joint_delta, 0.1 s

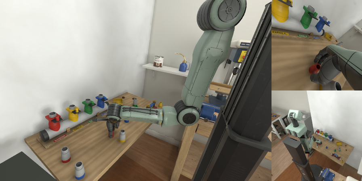R joints -21 -4 93 -37 -84 84, 486 31 32, 0 0 -100, 49 -87 0, 44, tips 19 24 149, 31 88 150, 8 87 150, -13 48 80. Torso joints 799. Base. Camera 120 588 610, 35 -85 -38, -90 -41 10

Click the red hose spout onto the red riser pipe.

R500501495500504504499t500500499i500500500m500500500r500500500 B500500500
